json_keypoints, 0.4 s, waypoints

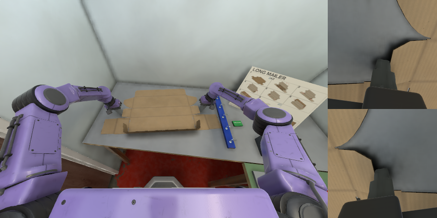R 628 -282 19, -1 23 -97, 5 -97 -23, 0. L 596 320 18, 1 -23 -97, 4 -97 23, 0. Base. Head 0 53. Camera 125 0 686, 60 0 -80, 0 -100 0
{"right": {"points": [629.2, -309.3, 135.3, 627.2, -272.0, 20.8, 628.2, -291.5, 16.2]}, "left": {"points": [594.5, 347.1, 134.5, 596.7, 310.2, 20.0, 595.8, 329.6, 15.4]}, "base": [0.0, 0.0, 0.000], "head": [-0.001, 0.921]}

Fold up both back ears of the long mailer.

{"right": {"points": [628.8, -295.5, 160.2, 625.9, -245.4, 50.7, 626.8, -264.2, 43.9]}, "left": {"points": [595.1, 333.5, 159.8, 598.0, 283.6, 50.3, 597.0, 302.4, 43.5]}, "base": [-0.1, 0.0, 0.000]}
